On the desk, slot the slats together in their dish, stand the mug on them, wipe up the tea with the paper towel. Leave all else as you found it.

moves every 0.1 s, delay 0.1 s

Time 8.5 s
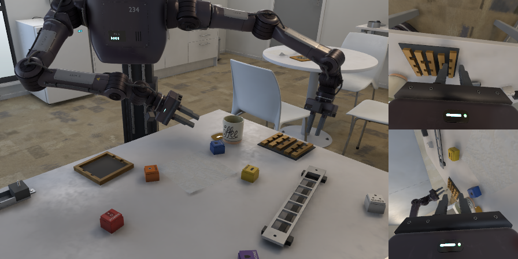C525 R505616526588547499454587520026e368576531 L618639553476594476570500429028e569542596

L497505501
L497512501
L497517501501500499500
L497520501
L498517501
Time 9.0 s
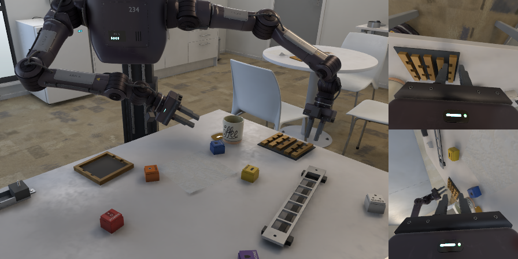C525 R505616526588547499454587520026e368576531 L617647553476594477570500429028e570541594

L498511502
L500507502499500499500e501490492
L498505503e501490490
L495501503500500500500e500493493
L496499501
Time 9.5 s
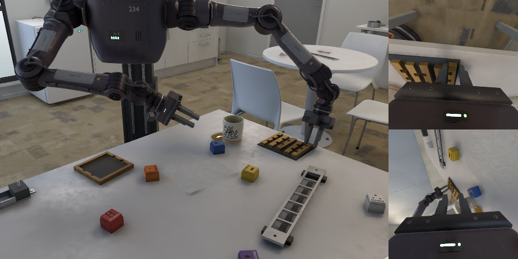C525 R505616526588547499454587520026e368576531 L617652554476594477570500429028e570537590

hold
L498497501
L498497502499500500472
hold
hold
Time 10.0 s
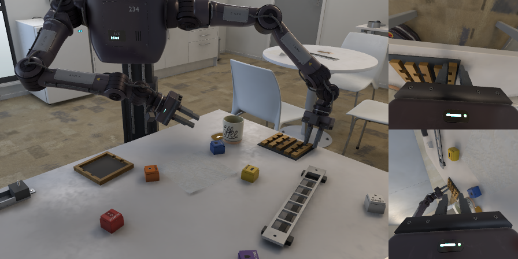C525 R505616526588547499454587520026e368576531 L617652553476594476570500429027e570537590

hold
hold
hold
hold
hold
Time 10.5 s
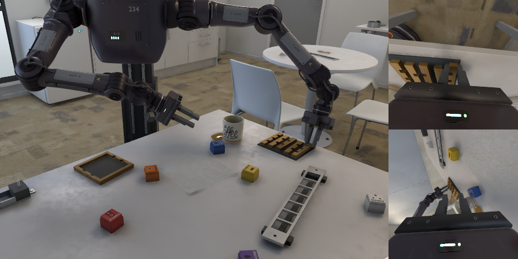C525 R505616526588547499454587520026e368576531 L617652553476594476570500429019e570537590

hold
L497496501e500496494
L496493500500501500500e501493493
Re502498499 L496489500e500490496
Re502499498 L492484500500500501500e500484496
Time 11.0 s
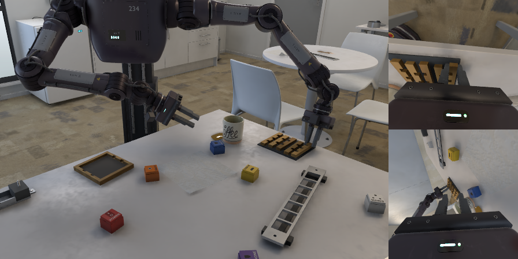C525 R505616526588547499454587520026e368575531 L617651553476594477570500428019e570534588

L483475498500501503500e498473493
L470472497501502506500e497468492
L456478495502503509500e496472493
R499499501500501500500 L448485492503504511500
R501500501499502501500 L446488490503505512500
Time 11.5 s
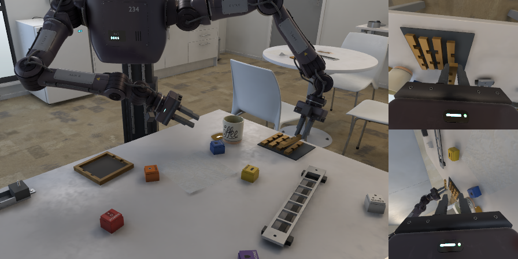C525 R505616526588547498454587520026e368576531 L599640549463591480566510426019e568518584

R503501502497504502500 L445489488502505512500
R505502502495507504500 L445491489502504511500
R507503503493510505500 L445491489502504511500
R508503504491512506500 L446492489502505512500
R508503504491513507500 L446492488501505512500
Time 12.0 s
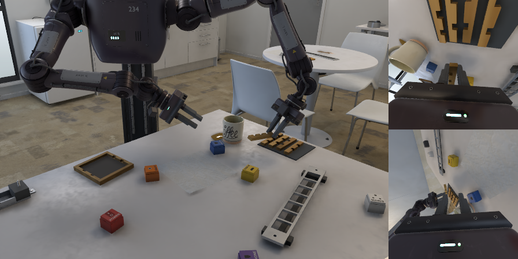C525 R509618527583553480450585518026e374578531 L569635542443581488555527421019e566512581

R508503503491514507500 L446492488501504512500e499502493
R508503503491514507500 L447492489502504511500
R507502504491513507500 L446492489502504511500
R507502504492513507500 L448491489502504511500
R506502503492512506500 L453492490502504511500
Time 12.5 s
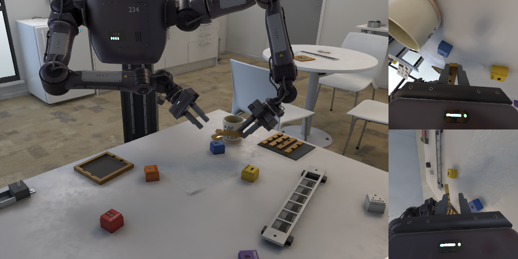C525 R513620528566557452443580518026e390579532 L540631535426567496542540419019e566514578

R504501503493509505500 L462493492501503509500
R502500502496506503500 L474495495501502505500
R501499502498504501500 L485497498500501503500
L493498500
L498498501500500500500
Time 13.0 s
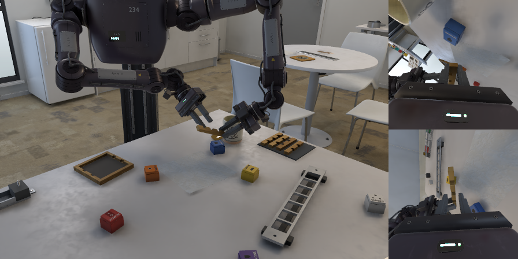C525 R515620529558557441441579519026e399577532 L527630532420559499534545418019e567518577

hold
hold
hold
hold
L499498502
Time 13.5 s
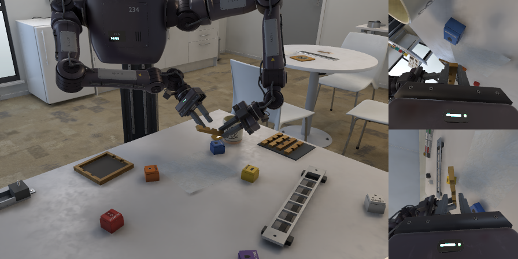C525 R515620529558557441441579519026e399577532 L527629532420560499535546418019e567518577

L498498503
hold
hold
hold
R500501498
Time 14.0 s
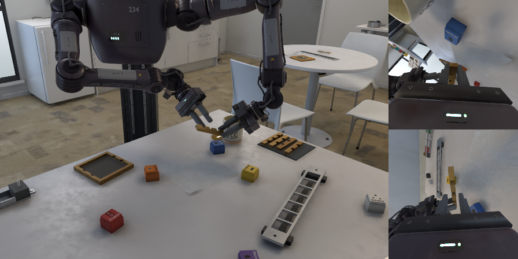C525 R515620529558557441441579519026e399577532 L527629533420560499535546418019e567517578

R501503495500501501500
R502505494
R504506494
R504505495
R503502497
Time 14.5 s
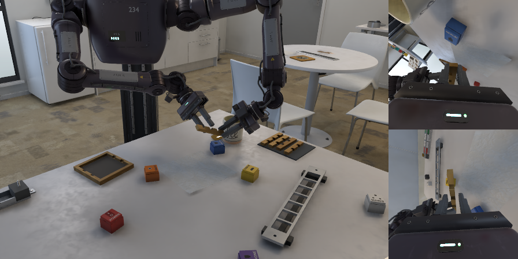C525 R517623526556557441441578519026e400578533 L527629533420560499535546418019e567517578

R501501499
hold
hold
R499499501500500500474
hold
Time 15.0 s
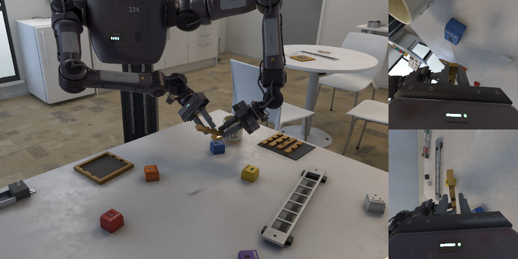C525 R518623525557557441441578519026e400578533 L527629533420560499535546418019e567517578

hold
hold
hold
hold
L499499501500500500510
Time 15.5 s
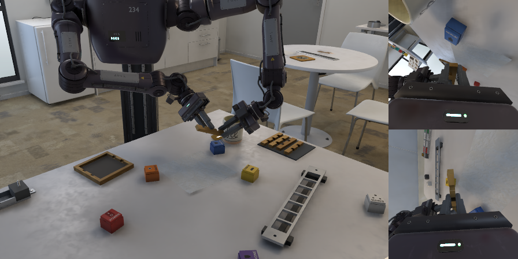C525 R518623525557557441441578519011e400578533 L527629533420560499535546418019e567517577

L499498501500500500508
hold
hold
hold
hold
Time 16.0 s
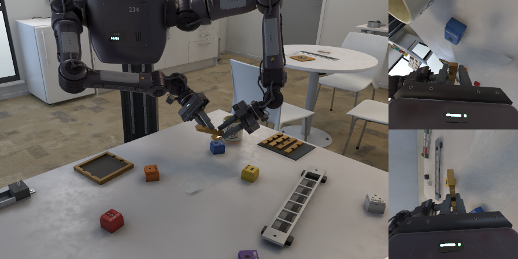C525 R518623525557558441441578519011e400578533 L527629533420560499534546418027e567517578

L500499501
L504496501
R498499501 L510492502
R494502501501500500500 L520489506499499498500
R488506501502500500500 L529488512499499496500e496482502
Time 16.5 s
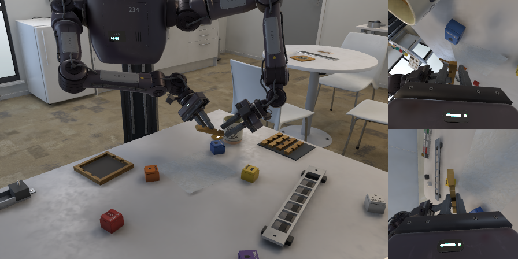C525 R517624525556558441440578520011e399578533 L533627533421561499536545418027e566514579

R477508498506500502500 L536493520499498493500
R465508494511500505500 L540500527498496490500
R456508491514500506500 L540504531497495488500
R452508490516500506500 L539505533498496487500
R451508489516500507500 L539507533498496487500
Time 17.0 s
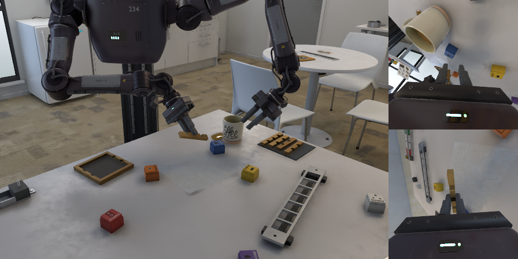C525 R498628521551574456434567535011e380591544 L554627548434574491549534420027e564504582

R451508489516500507500 L539508532498495488500
R453507490515500507500 L538508531498495488500
R456507491514500507500 L535508529498496488500
R466506493511500505500e528509519 L526506522498497491500
R480504496508500503500e519501500 L515503514499498495500
